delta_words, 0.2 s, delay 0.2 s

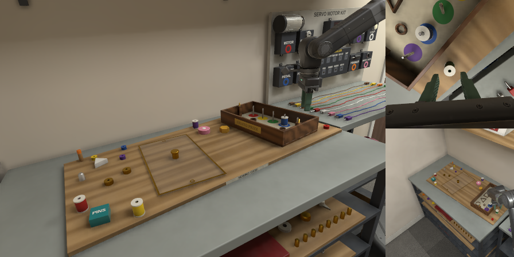R 431 295 863, 0 100 0, 20 0 98, 41. Base. Camera 381, -3 38 93, 100 9 0

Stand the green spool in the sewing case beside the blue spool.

R left 1 down 27
